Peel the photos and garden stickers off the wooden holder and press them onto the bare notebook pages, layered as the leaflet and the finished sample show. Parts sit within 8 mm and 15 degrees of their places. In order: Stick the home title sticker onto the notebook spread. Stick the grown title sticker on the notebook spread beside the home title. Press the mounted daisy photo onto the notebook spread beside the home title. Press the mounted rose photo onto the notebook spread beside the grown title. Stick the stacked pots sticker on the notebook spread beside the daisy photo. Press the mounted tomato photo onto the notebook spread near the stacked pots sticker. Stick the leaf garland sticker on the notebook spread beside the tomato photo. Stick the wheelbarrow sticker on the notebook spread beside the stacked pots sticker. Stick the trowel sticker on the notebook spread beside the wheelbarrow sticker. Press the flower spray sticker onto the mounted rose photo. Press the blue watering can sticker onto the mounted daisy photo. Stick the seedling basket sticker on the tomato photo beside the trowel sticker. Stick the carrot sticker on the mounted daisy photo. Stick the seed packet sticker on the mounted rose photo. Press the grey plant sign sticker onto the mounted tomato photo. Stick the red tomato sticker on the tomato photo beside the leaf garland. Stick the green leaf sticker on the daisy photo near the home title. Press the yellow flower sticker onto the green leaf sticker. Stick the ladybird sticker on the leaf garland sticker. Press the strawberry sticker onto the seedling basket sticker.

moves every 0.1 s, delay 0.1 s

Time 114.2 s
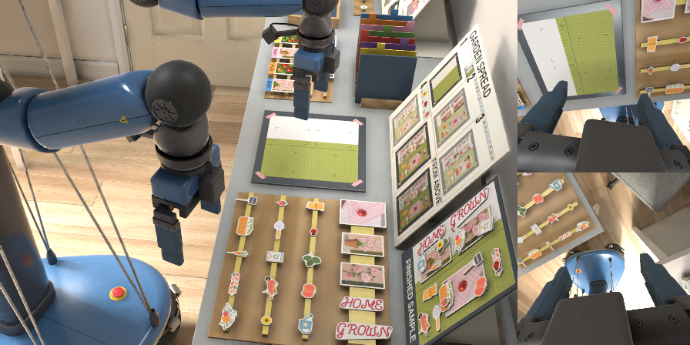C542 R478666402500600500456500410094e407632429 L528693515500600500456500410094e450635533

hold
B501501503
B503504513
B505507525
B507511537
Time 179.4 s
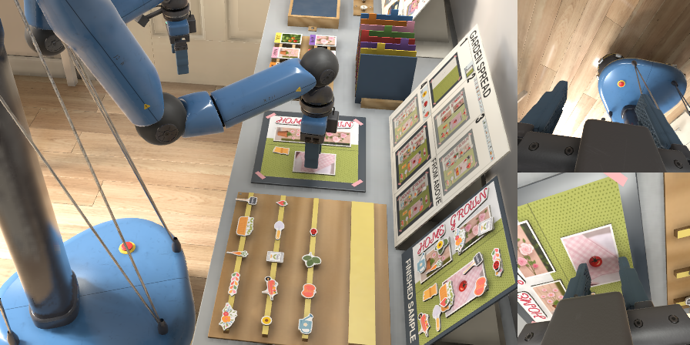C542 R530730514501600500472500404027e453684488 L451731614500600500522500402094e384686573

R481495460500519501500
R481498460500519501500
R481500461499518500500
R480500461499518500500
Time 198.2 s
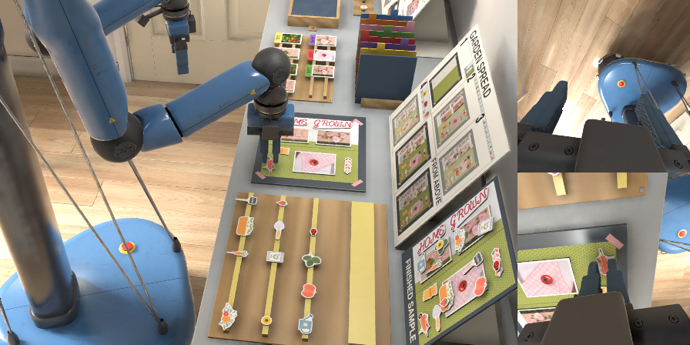C542 R508730515500600500400500498027e436688483 L451731614500600500522500402094e384686573

R501495476500481500527
R502498476500482500500
R503499477499482500500
R502499477499481500500
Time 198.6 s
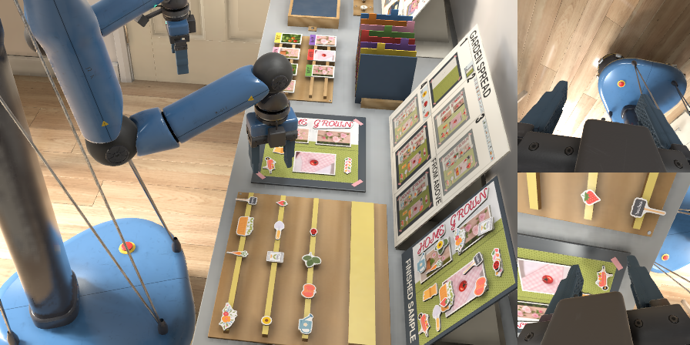C542 R509728505500600501405500470061e434688481 L451731614500600500522500402094e384686573

R502500476500481500500
R502500476500482500500
R502500477499482500500
R502500477499481500500
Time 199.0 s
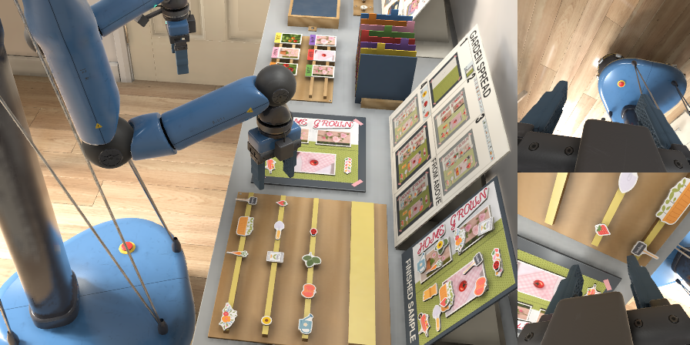C542 R510728493500600500419500441061e433688480 L451731614500600500522500402094e384686573

R502500476500481500500
R502499476500482500500
R502499477499482500500
R502500477499481500500
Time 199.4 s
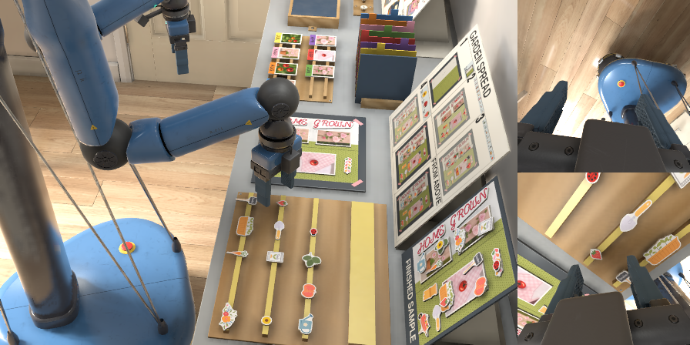C542 R510728484500600500436500423061e433688479 L451731614500600500522500402094e384686573

R502500477500481500500
R502500477500482500500
R501501478500482500500
R501503481499482500500
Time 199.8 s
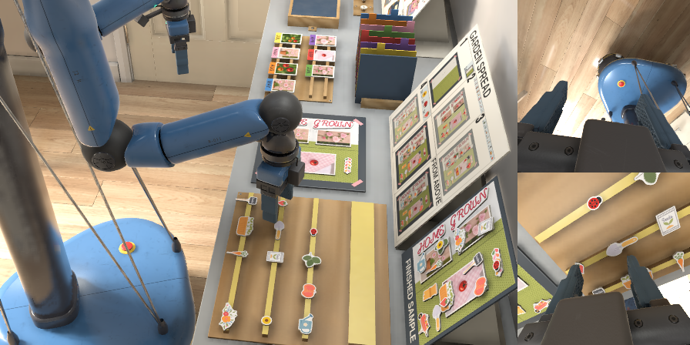C542 R511728474500600500461500408061e434688478 L451731614500600500522500402094e384686573

R501504486499482500500
R501504491500483500500
R501503495500489499500
hold
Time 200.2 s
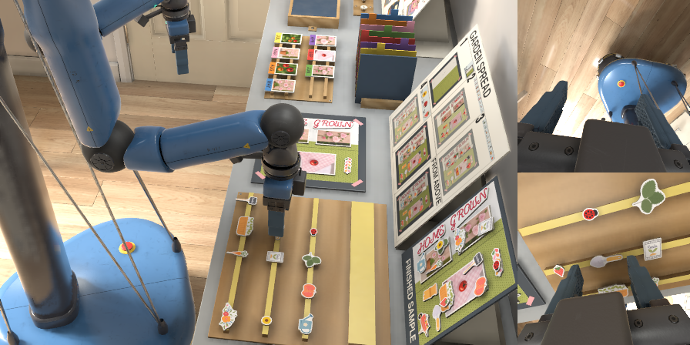C542 R511730468500600500486500401061e434688478 L451731614500600500522500402094e384686573

hold
hold
R499506500
R499512500500500501500
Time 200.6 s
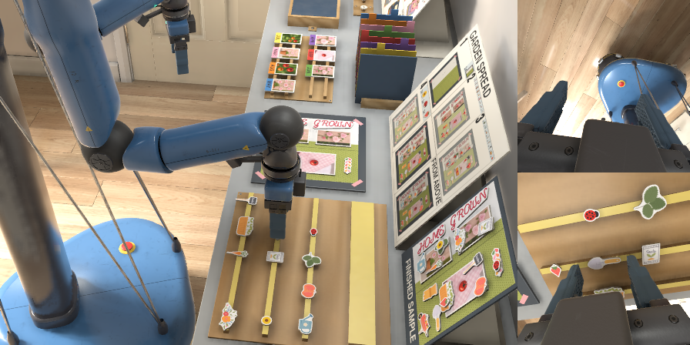C542 R511731468500600500487500401061e433688478 L451731614500600500522500402094e384686573

R499512500
R500508500
R500505500
R500502500
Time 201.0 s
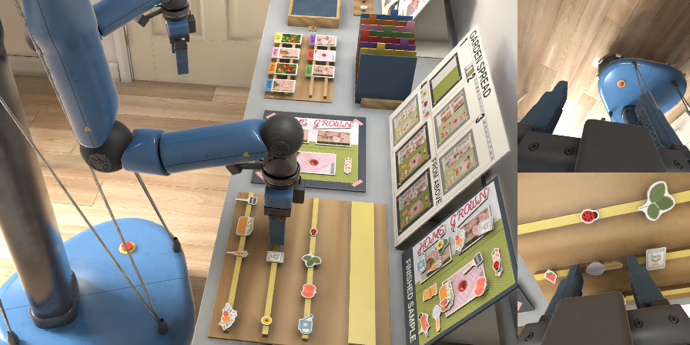C542 R511735468499600500487500401061e433688478 L451731614500600500522500402094e384686573

hold
R500500500500500500481
hold
hold
hold
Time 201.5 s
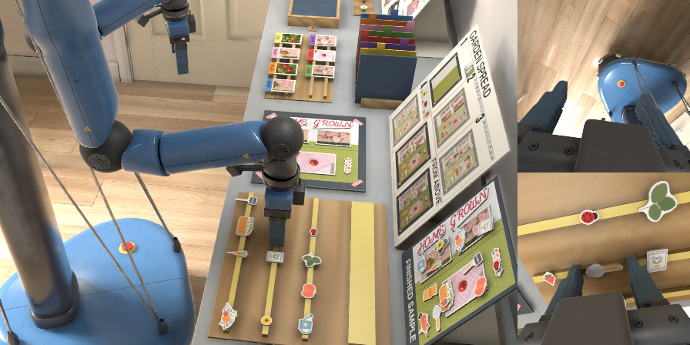C542 R511735468500600500487500401049e433688478 L451731614500600500522500402094e384686573

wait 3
R500500500500500500492
hold
hold
R500494500
R500489502
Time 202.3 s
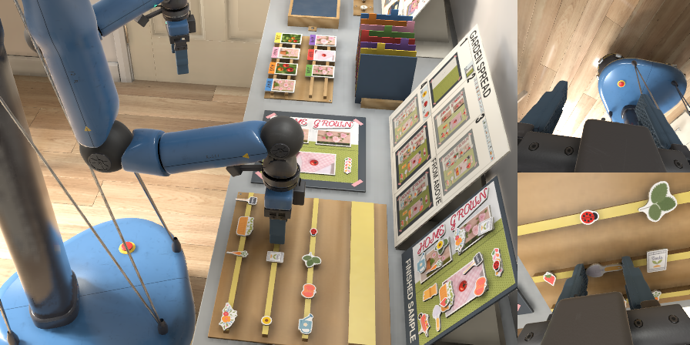C542 R511734468500600500487500401049e433688478 L451731614500600500522500402094e384686573

R501486511
R501487522
R502489534
R503493543
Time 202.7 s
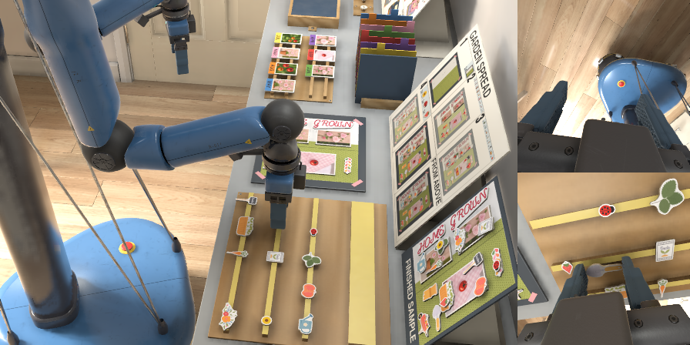C542 R512729477500600499487499401049e434688479 L451731614500600500522500402094e384686573

R504496546
R504498546
R503500546
R503501546
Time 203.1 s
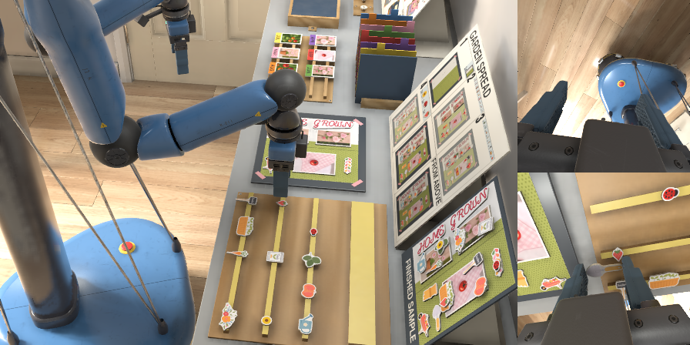C542 R514728498500600499487499401049e438688482 L451731614500600500522500402094e384686573

R503504543
R503508538
R502512528
R502514518
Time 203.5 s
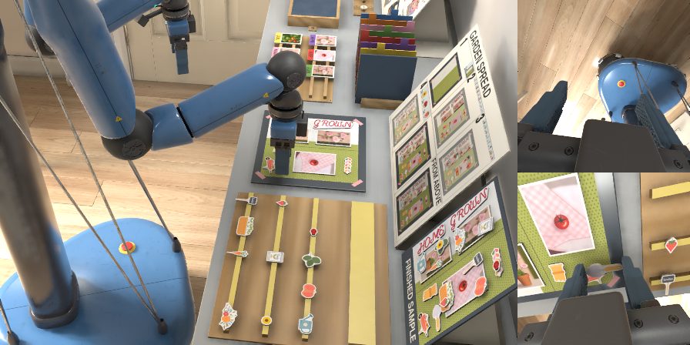C542 R515731514499600499487499401049e442687485 L451731614500600500522500402094e384686573

R501510509
R500503503
hold
hold
R500504499
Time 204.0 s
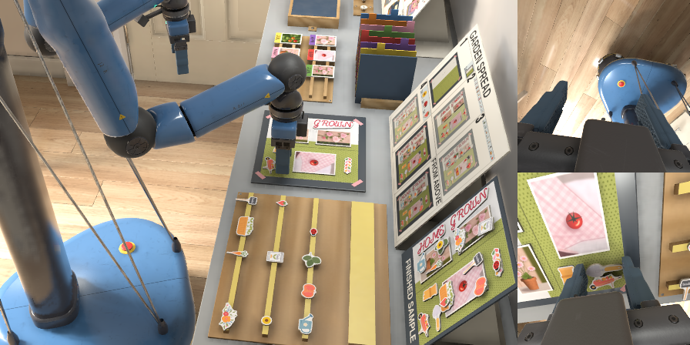C542 R515734516500600500487500401049e443687486 L451731614500600500522500402094e384686573

R501508498
R501508498
R500505499500500499510
R499502500500500499505
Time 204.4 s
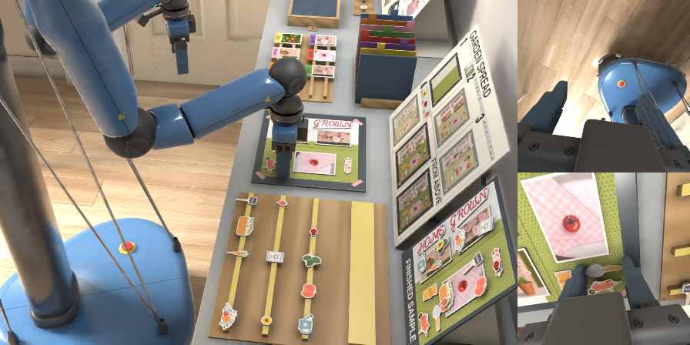C542 R516736516500600500487500401049e442687486 L451731614500600500522500402094e384686573

hold
R500500500
hold
hold
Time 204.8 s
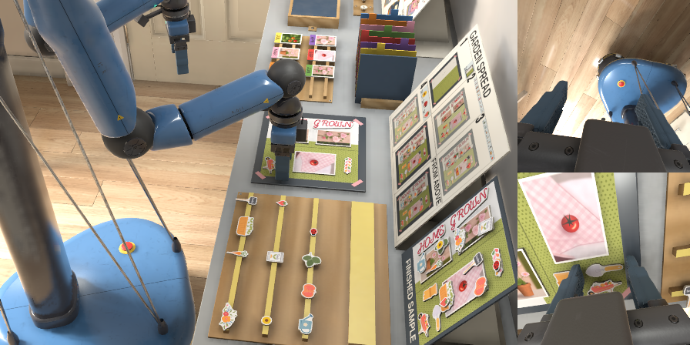C542 R515737516500600500487500401054e442687485 L451731614500600500522500402094e384686573

R500499500
R500496500
R500493500
R500495500
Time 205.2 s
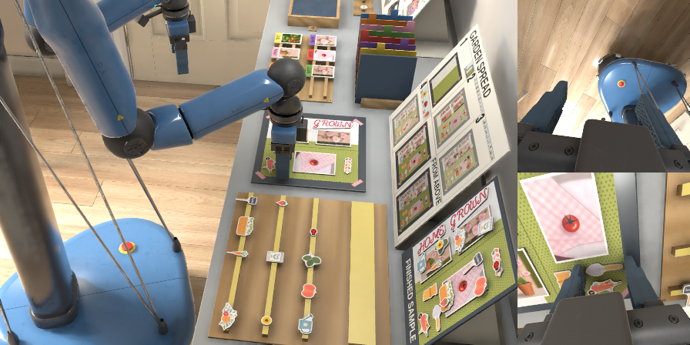C542 R515735516500600500487500401054e442687486 L451731614500600500522500402094e384686573

hold
hold
R500500500500500500477
hold
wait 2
